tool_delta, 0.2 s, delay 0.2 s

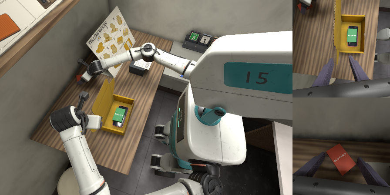R -363 856 594, -56 79 26, 42 0 91, 105. L -181 644 195, 2 97 24, 100 -1 -5, 50. Base. Camera 874, 8 88 47, 100 -9 0

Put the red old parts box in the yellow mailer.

R500500500500500500500 L491480505494506521500 B500500500
